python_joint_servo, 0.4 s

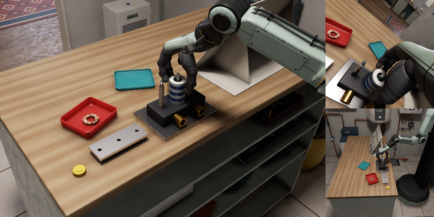R joints -6 6 101 -13 -72 21, 616 29 111, 0 1 -100, 97 -26 0, 60, tips 20 16 149, 31 96 150, 8 96 150, -13 48 79. Torso joints 834. Camera 208 685 628, 45 -64 -62, -81 -58 2
arm.servo_j([-0.099, 0.098, 1.768, -0.221, -1.260, 0.366])
arm.gripper.move(0.060)
arm.move_thumb(0.020, 0.016, 0.149)
arm.move_index(0.031, 0.096, 0.150)
arm.move_middle(0.008, 0.096, 0.150)
arm.move_ring(-0.013, 0.048, 0.079)
torso.move(0.834)

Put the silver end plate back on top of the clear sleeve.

arm.servo_j([-0.102, 0.122, 1.859, -0.217, -1.372, 0.344])
